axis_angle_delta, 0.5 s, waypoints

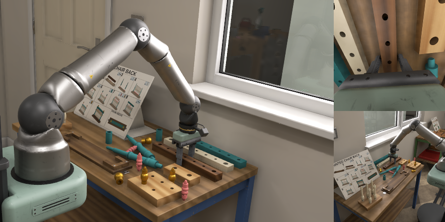R 620 -9 15, 0 0 -100, -100 3 0, 51. Base. Camera -441 -921 657, 68 66 -31, 71 -70 7

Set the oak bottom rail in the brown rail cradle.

position: 0.0 0.0 0.0; rotation: -0.64 0.73 -0.22 0.2; gripper: 0.0
base: 0.0 0.0 0.0
